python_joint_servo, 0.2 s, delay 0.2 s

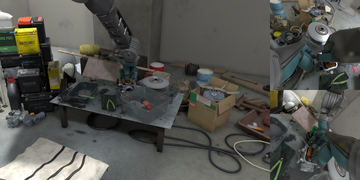R joints 64 0 -138 45 -5 22 80, 480 29 93, 0 -1 -100, 6 100 -1, 1, tips 18 36 106, 18 58 107, 7 45 64, -11 43 57. L joints 57 16 -135 52 51 9 120, 477 66 60, -28 -70 -66, -89 -8 46, 17, tips 16 -24 125, 15 -68 126, 7 -45 63, -10 -43 56. Torso joints 10. Base. Camera 459 -1126 639, 4 89 -46, 100 -4 2
right.servo_j([1.113, 0.001, -2.405, 0.789, -0.082, 0.384, 1.393])
right.gripper.move(0.001)
right.move_thumb(0.018, 0.036, 0.106)
right.move_index(0.018, 0.058, 0.107)
right.move_middle(0.007, 0.045, 0.064)
right.move_ring(-0.011, 0.043, 0.057)
left.servo_j([0.997, 0.276, -2.348, 0.909, 0.883, 0.151, 2.090])
left.gripper.move(0.017)
left.move_thumb(0.016, -0.024, 0.125)
left.move_index(0.015, -0.068, 0.126)
left.move_middle(0.007, -0.045, 0.063)
left.move_ring(-0.010, -0.043, 0.056)
torso.move(0.010)
base.move(0.000, 0.000, 0.000)

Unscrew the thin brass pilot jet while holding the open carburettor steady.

right.servo_j([1.090, 0.119, -2.261, 1.145, 0.186, -0.412, 1.636])
right.gripper.move(0.003)
right.move_thumb(0.018, 0.033, 0.107)
right.move_index(0.018, 0.060, 0.108)
right.move_middle(0.006, 0.044, 0.073)
right.move_ring(-0.010, 0.041, 0.064)
left.servo_j([0.998, 0.282, -2.345, 0.917, 0.882, 0.148, 2.085])
left.gripper.move(0.002)
left.move_thumb(0.016, -0.034, 0.123)
left.move_index(0.015, -0.061, 0.124)
torso.move(0.009)
